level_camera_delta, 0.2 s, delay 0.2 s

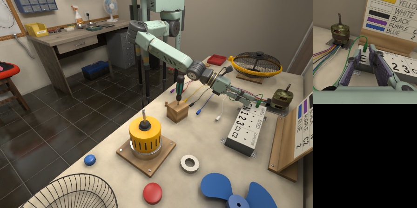R 377 388 539, 82 28 -50, -46 -20 -87, 23. Base. Camera 463, -1 61 79, 100 1 0

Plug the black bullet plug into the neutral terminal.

R479503505496475551505 B500500500
